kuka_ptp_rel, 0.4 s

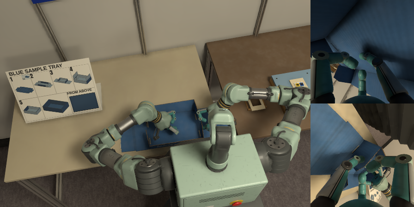R joints 67 46 -82 124 112 -73 -16, 348 -66 66, -18 55 -82, -25 78 58, 10, tips 0 -1 147, 16 9 108, -17 9 108. L joints 49 43 -65 118 99 -81 -4, 399 72 15, -1 -54 -84, 2 84 -54, 9, tips 0 0 146, 16 -9 108, -17 -9 108. Torso joints 393. Base. Camera -305 171 1335, 55 -1 -84, -15 -99 -8

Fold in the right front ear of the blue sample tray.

R: PTP_REL {A1 -3.63, A2 -6.86, A3 -3.25, A4 10.61, A5 -23.84, A6 -2.60, A7 35.60}
R: GRIP(9.8)
L: PTP_REL {A1 0.00, A2 0.01, A3 -0.02, A4 0.11, A5 -0.06, A6 -0.01, A7 0.11}
L: GRIP(25.6)
